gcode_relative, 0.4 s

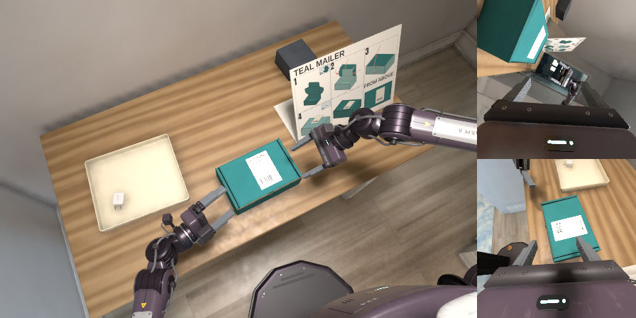R 504 -9 192, 0 71 -71, 100 1 1, 79. L 447 234 198, 41 -90 -10, 39 7 92, 103. Base. Camera 240 262 1025, 36 -11 -93, -29 -96 0

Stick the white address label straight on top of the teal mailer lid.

T1 G91 G1 X-3.0 Y-37.5 Z21.7 A0.0 B-0.1 C0.3 S110.0
T2 G91 G1 X0.0 Y0.0 Z0.0 A0.0 B0.0 C0.0 S109.8
